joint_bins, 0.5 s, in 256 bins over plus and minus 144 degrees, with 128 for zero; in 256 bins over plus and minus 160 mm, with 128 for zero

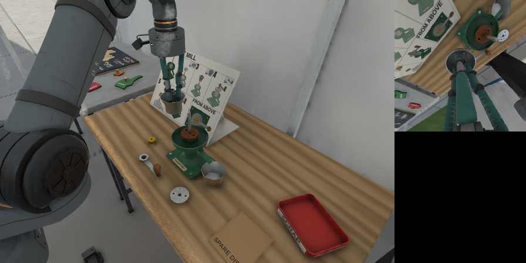R joints 19 -53 46 58 -27 91 8, 594 208 222, 0 0 -100, -2 -100 0, 25. Torso joints 767. Base. Camera 252 -338 573, 49 60 -63, 77 -64 -1

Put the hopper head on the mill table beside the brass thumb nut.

129 124 141 129 134 111 136 33 128 128 128 128
